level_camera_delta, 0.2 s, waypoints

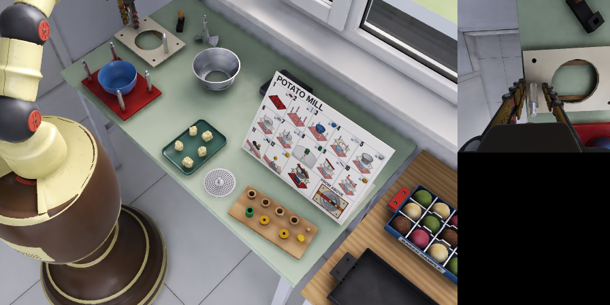R -394 1205 1385, -1 100 -1, 71 0 -70, 40. Base. Camera 1254, 0 85 53, 100 0 0

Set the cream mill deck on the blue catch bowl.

R500500500500499500468 B500501500
